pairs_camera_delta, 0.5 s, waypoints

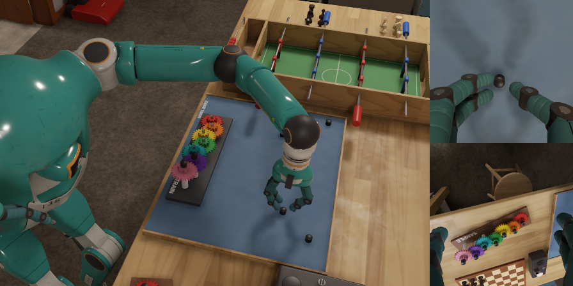R -333 187 814, 26 61 75, 37 -78 51, 126, tips 0 -75 146, 12 74 147, -12 74 147. L 169 144 1153, -4 71 70, 94 26 -22, 18, tips 0 18 146, 12 -17 146, -12 -17 146. Base. Camera 952, 0 -72 -70

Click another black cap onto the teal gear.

R: position x=+0 y=+0 z=+0 | L: position x=+0 y=+13 z=+12 thumb thumb_x=+0 thumb_y=+0 thumb_z=+0 index index_x=+0 index_y=+0 index_z=+0 middle middle_x=+0 middle_y=+0 middle_z=+0 | base forward=+0 left=+0 turn_left=+0.0
